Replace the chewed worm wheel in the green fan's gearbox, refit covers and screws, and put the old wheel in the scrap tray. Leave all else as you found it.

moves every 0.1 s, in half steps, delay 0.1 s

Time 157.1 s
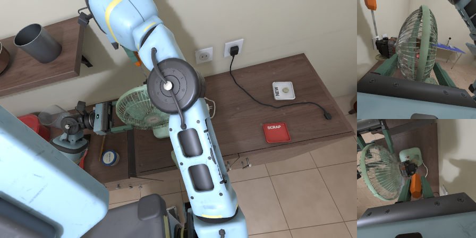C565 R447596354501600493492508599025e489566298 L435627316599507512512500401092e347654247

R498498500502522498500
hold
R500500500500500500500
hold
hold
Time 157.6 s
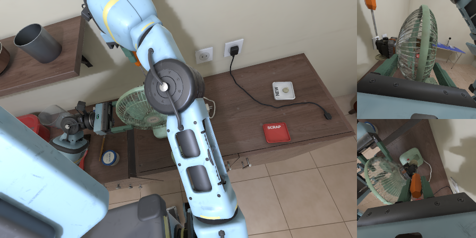C565 R447596354501600493511507599025e488565298 L435627316599507512512500401092e347654247

R498502498
R498506498
R498506498
R500506500
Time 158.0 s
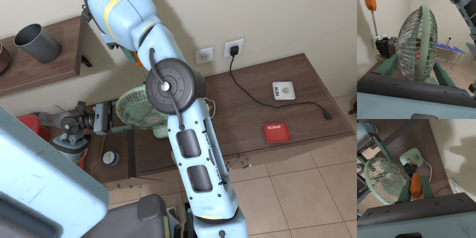C565 R447597354501600493511507599025e489565298 L435627316599507512512500401092e347654247

R500504500
R500504500
hold
R500506500
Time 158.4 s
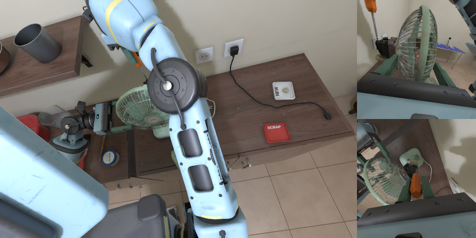C565 R447598354501600493511507599025e489565298 L435627316599507512512500401092e347654247

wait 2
R500502500
R500500500
hold
R500500498
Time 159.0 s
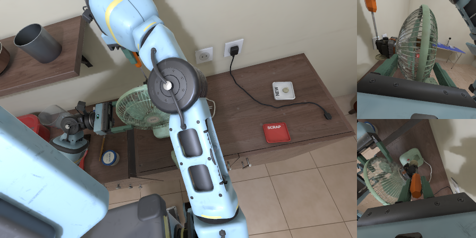C565 R447598353501600492511507599025e489565298 L435627316599507512512500401092e347654247

R500500498
R500502498
hold
R500502500498500500500
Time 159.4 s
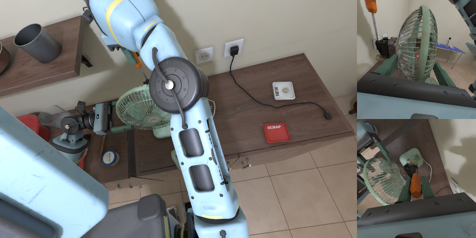C565 R447598353501600493511507599025e490565298 L435627316599507512512500401092e347654247

hold
hold
R500508496498478502500
R502512494498450504500
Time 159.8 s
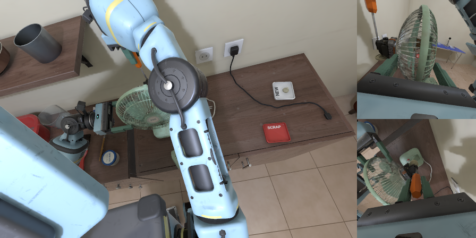C565 R447598353501600493509507599025e490565298 L435627316599507512512500401092e347654247

R502514494496420506500e514504504
R502514496494396506500e504508504
R502514498494384506500e500512506
R502514498494382506500e500510506
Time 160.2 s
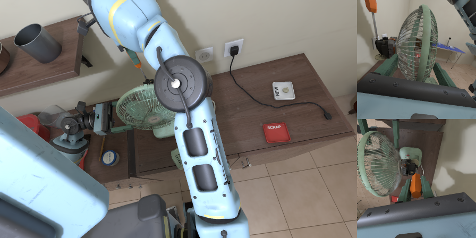C565 R447598353500600494447505585025e492565298 L435627316599507512512500401092e347655247

R502514498494382506500
R504514498494382506500
R504514498494382506500
R504514498494382506500
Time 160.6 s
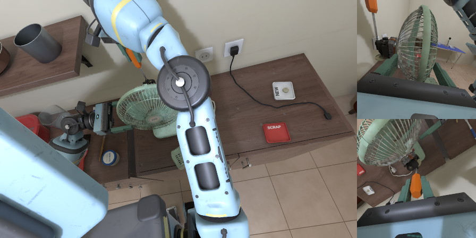C565 R447598353500600494401501512025e493566299 L435627316599507512512500401092e347654247

R502514498494382506500e496508504
R502514500494382506500e494506502
R502514500494382506500e496512502
R502514498496382504500e498512506
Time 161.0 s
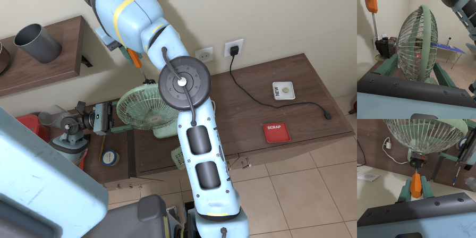C565 R447598353500600494427495431025e493567300 L435627316599507512512500401092e347654247

R502514498496382506500e500512506
R502514500494382506500e494510504
R502514500494382506500
R500514498496382506500
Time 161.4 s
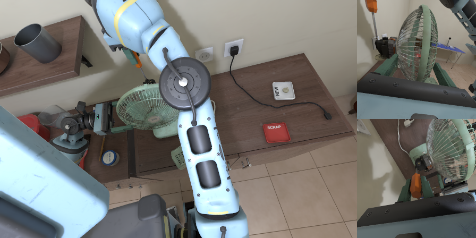C565 R447598353500600494507494400025e493569300 L435627316599507512512500401092e347655247

R502514498494382506500
R502514500494390504500
R500512498494430502500e494504500
Le502502500
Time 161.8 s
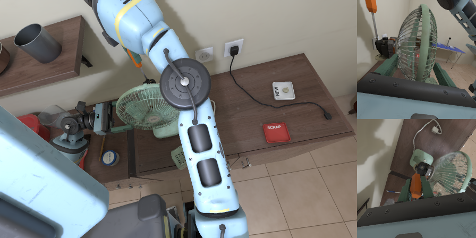C565 R447598353501600494577495437025e492570301 L435627316599507512512500401092e347654247

Re504504502
hold
hold
R508482496
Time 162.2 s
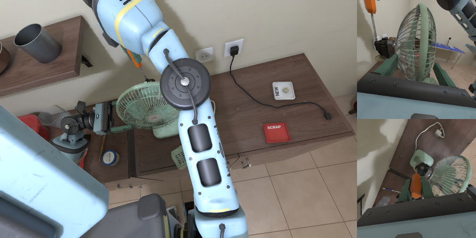C565 R447598354501600495580496440025e492571301 L435627316599507512512500401092e348655247

R514460498498500496500
R528466504512500490500e518470488
R546490507524498484500e568476499
R558502509528498484500
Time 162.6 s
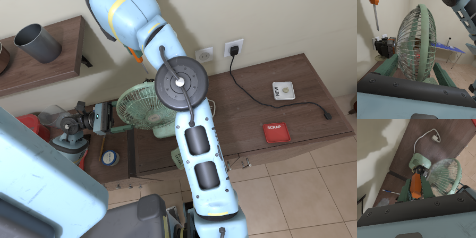C565 R451593354506600499580495440025e491567299 L435627316599507512512500401092e348655247

R556502509528500484500
R562500509532500480500e576476485
R578502511540496475500e590468475
R594504513546494473500e602480473
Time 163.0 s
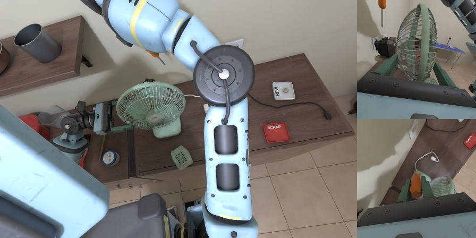C565 R465593356521595523580497440025e509563298 L435627316599507512512500401092e348655247

R604506515548486477500
R606506515548474485500
R604518507548470485500
R600532497548470483500
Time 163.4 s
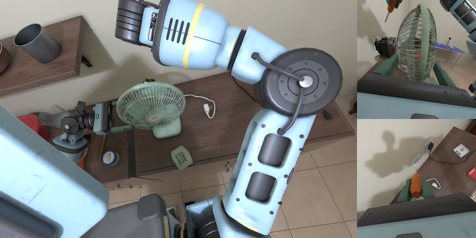C565 R488595359527576559587506452025e535562291 L435627316599507512512500401092e348655247

R586556485540480479500
R568578471532492478500
R554592465526500476500
R548596463524504476500
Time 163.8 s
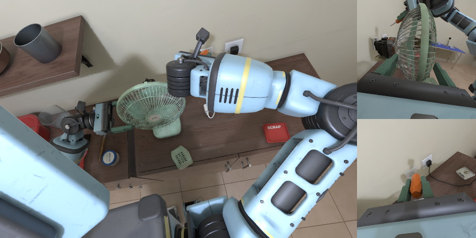C565 R506609355529551581593503464025e559575282 L435627316599507512512500401092e348655247

R546596463524500482500
R544596463526492488500e546584471 Le500500500
R541596461528488492500
R537594457530486494500
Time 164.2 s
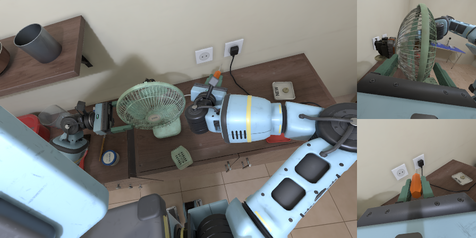C565 R516630347533531589594498466025e567590278 L435627316599507512512500401092e347655247

R523590450528482494500
R509588436524478494500
R493580424520474494500
R481574416516470492500e500536496
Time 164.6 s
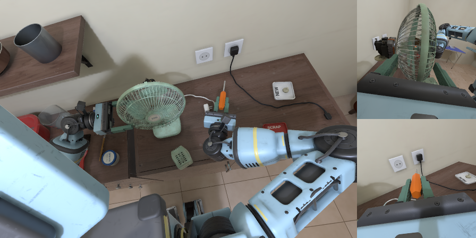C565 R520651334520512597598499480025e574604270 L435627316599507512512500401092e347655247

R471568414512468494500e496538500
R469564416510466496500e498546490
R469564416508464500500e504552476
R467568412506458504500e512548466
